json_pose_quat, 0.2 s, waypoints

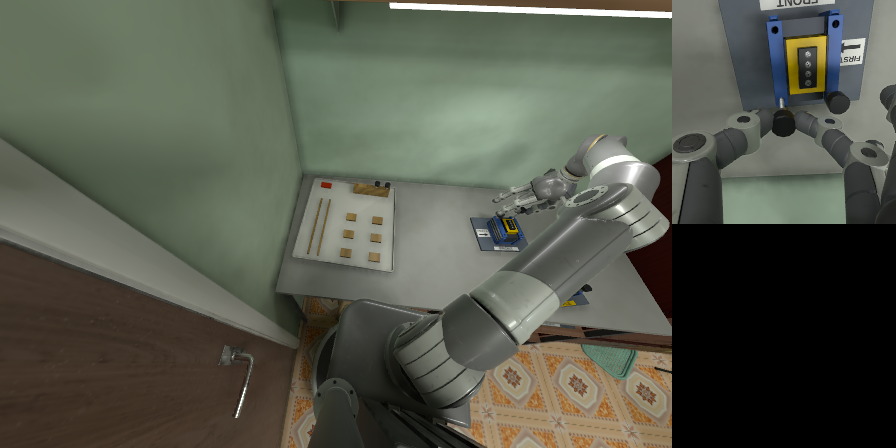R 669 -413 135, -1 4 -100, -7 100 4, 17, tips 0 -21 175, 30 95 175, 0 19 177, -30 95 175. Base. Camera 7 173 835, 52 13 -85, 24 -97 0
{"arm": {"position": [0.669, -0.413, 0.135], "rotation": [0.002, 0.037, -0.999, -0.021], "gripper": 0.017, "thumb": [0.000, -0.021, 0.175], "index": [0.030, 0.095, 0.175], "middle": [0.000, 0.019, 0.177], "ring": [-0.030, 0.095, 0.175]}, "base": [0.000, 0.000, 0.000]}

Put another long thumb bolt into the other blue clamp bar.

{"arm": {"position": [0.668, -0.413, 0.130], "rotation": [0.003, 0.074, -0.997, -0.021], "gripper": 0.002, "thumb": [0.000, 0.000, 0.166], "middle": [0.000, -0.015, 0.160]}}
